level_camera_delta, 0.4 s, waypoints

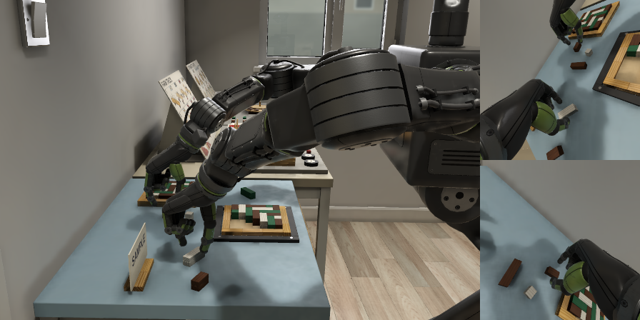R -172 379 961, 1 100 0, -100 1 -8, 20, tips 15 23 124, 16 71 126, 6 43 74, -10 40 66, -21 39 59. L -84 381 751, 1 100 0, 84 -1 -54, 20, tips 15 -23 124, 15 -71 125, 6 -44 74, -10 -40 66, -21 -39 60. Base. Camera 419, 0 28 96, 100 -1 0

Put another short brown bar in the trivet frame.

R500506500500500500493t500505500i500494499m500500500r500500500l500500499 L501500500500500500501t501500500i499500500m500500500r500501499l500500499 B500500500
